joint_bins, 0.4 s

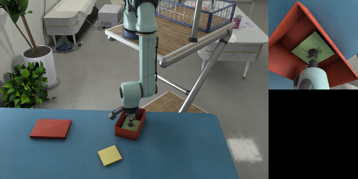R joints -50 67 1 107 -9 7 57, 618 279 9, 0 0 -100, 4 -100 0, 40. Camera 1114 842 778, -54 -59 -60, -74 68 0

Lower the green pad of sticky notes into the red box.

129 119 129 132 128 133 127 255
